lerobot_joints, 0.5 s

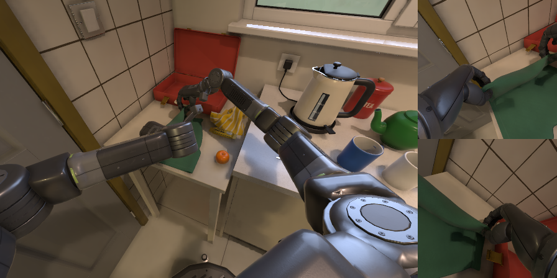R joints 62 37 -41 61 81 -57 -35, 672 -274 922, 20 15 -97, 76 61 25, 1, tips 16 40 123, 23 57 125, 6 57 125, -10 43 56, -22 42 51. L joints 83 -5 -92 87 26 -104 123, 517 -113 947, 38 -12 -92, -81 -52 -27, 1, tips 16 -41 122, 23 -58 125, 5 -57 124, -10 -43 56, -22 -42 51. Torso joints 284. Base. Head -30 44. Camera 88 -44 1376, 59 -36 -72, -50 -86 2
{"right_j1.pos": 62.2, "right_j2.pos": 36.8, "right_j3.pos": -40.8, "right_j4.pos": 60.5, "right_j5.pos": 80.8, "right_j6.pos": -56.7, "right_j7.pos": -35.0, "right_grip.pos": 1, "right_thumb_x.pos": 16.1, "right_thumb_y.pos": 40.4, "right_thumb_z.pos": 123.3, "right_index_x.pos": 23.2, "right_index_y.pos": 56.6, "right_index_z.pos": 125.2, "right_middle_x.pos": 6.1, "right_middle_y.pos": 56.7, "right_middle_z.pos": 125.3, "right_ring_x.pos": -10.0, "right_ring_y.pos": 42.9, "right_ring_z.pos": 56.0, "right_little_x.pos": -21.7, "right_little_y.pos": 41.6, "right_little_z.pos": 50.9, "left_j1.pos": 82.6, "left_j2.pos": -5.0, "left_j3.pos": -92.0, "left_j4.pos": 87.3, "left_j5.pos": 26.3, "left_j6.pos": -103.5, "left_j7.pos": 122.9, "left_grip.pos": 1, "left_thumb_x.pos": 15.7, "left_thumb_y.pos": -41.2, "left_thumb_z.pos": 122.2, "left_index_x.pos": 22.8, "left_index_y.pos": -57.8, "left_index_z.pos": 124.7, "left_middle_x.pos": 5.5, "left_middle_y.pos": -57.0, "left_middle_z.pos": 123.9, "left_ring_x.pos": -10.3, "left_ring_y.pos": -42.9, "left_ring_z.pos": 56.2, "left_little_x.pos": -22.0, "left_little_y.pos": -41.6, "left_little_z.pos": 51.1, "t1.pos": 284.5, "forward.pos": 0.0, "left.pos": 0.0, "turn_left.pos": 0.0, "pan.pos": -30.3, "tilt.pos": 43.6}

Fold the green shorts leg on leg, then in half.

{"right_j1.pos": 58.0, "right_j2.pos": 38.7, "right_j3.pos": -37.9, "right_j4.pos": 61.4, "right_j5.pos": 85.8, "right_j6.pos": -56.1, "right_j7.pos": -42.2, "right_grip.pos": 0, "right_thumb_x.pos": 16.2, "right_thumb_y.pos": 51.6, "right_thumb_z.pos": 119.3, "right_index_x.pos": 22.1, "right_index_y.pos": 50.0, "right_index_z.pos": 123.0, "right_middle_x.pos": 5.7, "right_middle_y.pos": 50.1, "right_middle_z.pos": 122.3, "right_ring_x.pos": -10.2, "right_ring_y.pos": 43.2, "right_ring_z.pos": 55.8, "right_little_x.pos": -21.0, "right_little_y.pos": 40.7, "right_little_z.pos": 51.7, "left_j1.pos": 80.5, "left_j2.pos": -8.2, "left_j3.pos": -95.6, "left_j4.pos": 86.5, "left_j5.pos": 24.1, "left_j6.pos": -105.2, "left_j7.pos": 126.9, "left_grip.pos": 0, "left_thumb_x.pos": 15.9, "left_thumb_y.pos": -49.1, "left_thumb_z.pos": 119.2, "left_index_x.pos": 22.6, "left_index_y.pos": -53.4, "left_index_z.pos": 123.0, "left_middle_x.pos": 5.4, "left_middle_y.pos": -53.0, "left_middle_z.pos": 122.1, "left_ring_x.pos": -10.5, "left_ring_y.pos": -43.1, "left_ring_z.pos": 56.0, "left_little_x.pos": -21.0, "left_little_y.pos": -41.6, "left_little_z.pos": 51.6, "t1.pos": 284.8, "forward.pos": 0.0, "left.pos": 0.0, "turn_left.pos": 0.0, "pan.pos": -30.2, "tilt.pos": 43.5}
